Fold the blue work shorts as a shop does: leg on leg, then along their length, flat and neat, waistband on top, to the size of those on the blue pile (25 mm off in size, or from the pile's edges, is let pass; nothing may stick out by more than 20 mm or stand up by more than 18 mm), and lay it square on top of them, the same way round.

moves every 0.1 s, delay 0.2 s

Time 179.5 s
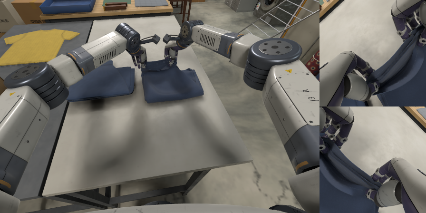C552 R512615412493599491453505588002t516540624i522558626m504557625r488550621l473553609e565554323 L480615403510599493497493400002t516458623i521443626m504439624r487446622l472444609e425564315 E497552

R499508508502500501500 L495509506501499501500
R500509507502500500500 L495509505
R500510507502500500500 L495511504501500500500
R500511506 L495512504m500502500
R500511506501500500500 L495514504
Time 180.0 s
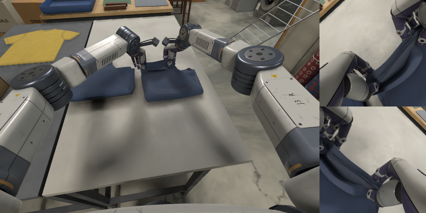C552 R511618415492599493453502588002t516540624i522558626m504557625r488550621l473553609e559558323 L479618406510599494498495400002t516458623i521443626m504439624r487446622l473445608e427566315 E497552

R500510505501500500500 L495513503
R500507503 L495510501m500503499r500501500
L496506500
hold
R502502501
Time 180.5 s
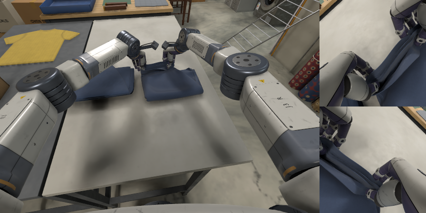C552 R510623417491599495453500588002t516540624i522558626m504557625r488550621l473553609e552562323 L478622407510599495498495400001t516458623i521443626m504440625r487447622l475445608e429568315 E497552

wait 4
Rt501515494i499490496m500496498r500501500l500501500 Lt501490496i500511496m500501499r500499500l497499501
Rt500505498i499496498m500500499r500506501l499506500 Lt500498499i500504498m500499500r500495500l497496501
Rt499493500i499504499m500506500r500508500l500510500 Lt499509501i500496499m500496501r500492500l497491501
Rt499488501i500507500m500507500r500511500l500512500 Lt499514502i499492499m500495501r501492499l497493500
Rt499487501i500507500m500507500r500510500l500509500 Lt499515502i500493500r500492500l499493500
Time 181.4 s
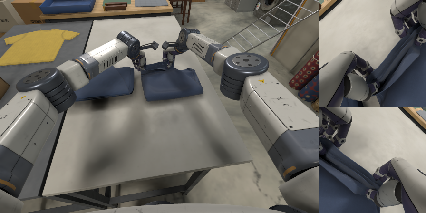C552 R510623417491599495453500588004t516540624i521559626m504559625r488554622l472556609e552562323 L478623407510599495498495400003t516458623i522442626m504439625r487444622l474442609e429568315 E497552

R500501500t499490500m500503500 Lt499511501i500495500r500494500l498494500
Rt500493500i500501500l500502500 Lt499507500i500499500l499494500
Ll499495500
Ri500499500
Rt499499500 Lt499501500l499499500
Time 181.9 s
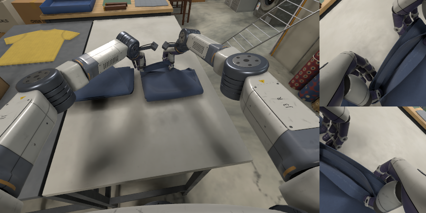C552 R510623417491599495453500588025t515526624i521566626m504566625r488565621l472567609e553563323 L477623407510599495498495400025t515474624i521434625m504434625r488434621l473433609e428568315 E497552

Rt500503500i500498500m500499500r500494500l500494500 Lt499500500l500501500
Rt500508499i500496499m500498500 Lt499499500l500502500
Rt501512497i500494498m500497499 Lt500498500
Rt500510498m500497499r500497500l500498500
Rt500503500i500498500 Lt500498501
R500500500501500500500t499497501i500501501m501500500 L500500501l500502500
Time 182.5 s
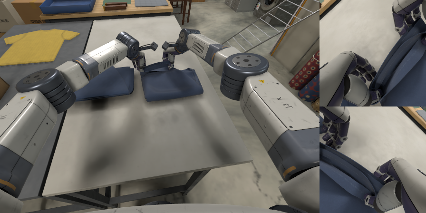C552 R510623417491599495453500588019t516530624i521563625m504564625r488560622l472562609e553563323 L477623407510599495498495400025t515475624i521435625m504434625r488434621l473431609e428569315 E497552

R499500501502501501500r500499500l501498500 L500500502502500500500t500498500
R499499503503501502500i500499500m500500501r500498500 L500499504504500500500
R499499505505501503500t500498501i500499500 L499499505505500500500
R498499506507501503500l500499500 L499499507506500500500l500499500
R499500506507501503500e511498500 L499499508507500500500
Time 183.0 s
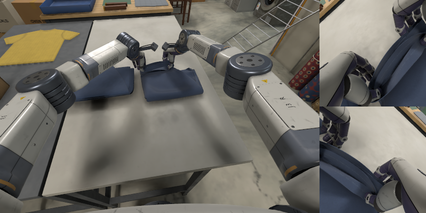C552 R510623418490599498454497589014t515532623i521561625m504562625r488558622l473560609e555562323 L477623408510599498498498400022t515472625i521435625m504434625r488434621l473433609e428569314 E497552

R498500506507501504500m500499500r500499500l500499500 L500499508507500500500
R498499507507502504500l500499500 L499499508507500500500
R498499507507502504500 L498499508507501500500
R498500508507501503500l500499500 L498499509507501499500
R498500508507501503500 L498500510507500499500
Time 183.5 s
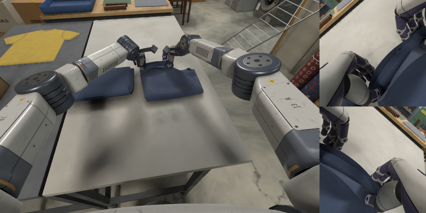C552 R509623422484598510457483589016t515530624i521560625m504561625r488556622l473558609e560563323 L477623413510599510498510400022t515472625i521435625m504434625r488434621l473432609e427570314 E497552

R498500509507501503500 L497500510507499500500
R498500510507501504500 L497500510507500500500t499500500
R498500510507501504500 L497500510507500500500
R498501509507502503500i500502500m500502500r500502500l500502500 L497501509507500500500
R498500507507502503500t499497500i500505500m500504500r500507499l499510500 L498500508507500500500
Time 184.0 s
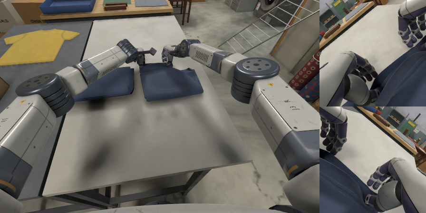C552 R508622427478595523460470586015t515531624i521560625m504561625r488556622l473557609e560566322 L476622418511597522498522403022t515472625i521435625m504434625r488434621l473432609e427572314 E497552

R499498506507501503500l499510500 L498498507507500500500
R500495505506500503500t499497500r500508500l500507500 L498494506507500500500
R499491505505500502500l501503500 L498490506507500499500e495498500
R499487504505500502500t500499500 L498487504506500499500
R499486502504500502500t500501500 L499486503505500500500t500500499
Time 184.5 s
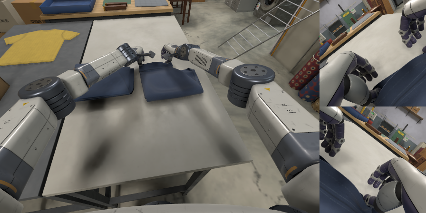C552 R507621431474590534463458583021t515528624i521565625m504565625r488562621l472566609e560570321 L475621423511594533498533406022t515472625i521435625m504434625r488434621l473432609e426574313 E497552

R500488500 L500488501504500500500
R500492500501500501500 L500492500t501500500
L500496500501500500500
R500499500501500500500
hold
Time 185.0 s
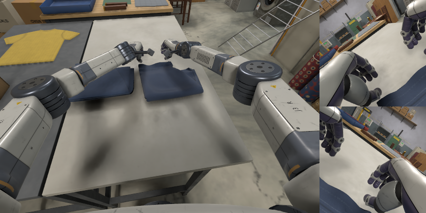C552 R506615432471587540465452580022t515528624i521565625m504565625r488566621l473568609e563567322 L474615425511590542498542409022t515472624i521435625m504434625r488434621l473432609e423572313 E497552

hold
R500500500
R500499499t500491500i500508500m500509500r500508500l500508500 L500500499t500509500i500491500m500492500r500492500l500492500
R502496496t500485500i500515500m500514500r500511500l500513500 L501497494t500515500i500485500m500486500r500489500l500486500
R504492493500501500500m500513500r500511500l500512500 L502495490500499500500m500487500r500489500l500487500
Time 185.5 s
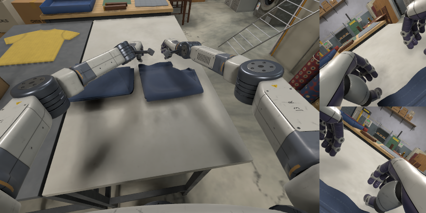C552 R506614432471587541465451580022t515528624i521565625m504565625r488566621l473568609e564566322 L474614425511590542498542409022t515472624i521435625m504434625r488434621l473432609e423572313 E497552

R506494489499501500500r500508500l500508500 L503494488r500492500
R505499486497500500500e513479499 L502494489
R507499488 L502495490
R508495492500502500500e527514494 L503496491500499500500
R508492492 L503496490
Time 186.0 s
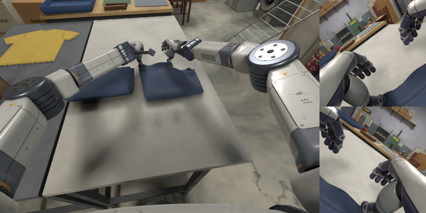C552 R509612428471587539465452581051t515514624i521580625m504580626r488580621l472583610e569555322 L475612420511590542499543410051t515486624i521420625m504420626r487420622l473417609e419572312 E497552

R509491492 L502497489
R508487494501502500500 L502493491500499500500
R504496489 L502496489
R510494483499501499500 L505495482500499500500e490497497
R517492473499502499500 L508492471499498500500
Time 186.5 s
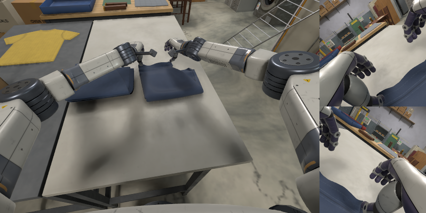C552 R512610424472587540467452581052t515513624i521580625m504580625r488580621l472583610e580560319 L476609415510590543500543410052t515487624i521420625m504420625r487419622l473417609e415573310 E497552

R522491465499502500500 L510491463499498500500
R522492463499502500500 L512493461500498500500
R521497463498502500500 L511497461500497500500
R520501463498502500500 L511501462499497500500e494504496
R521504463498502500500 L511503462499498500500e495502497
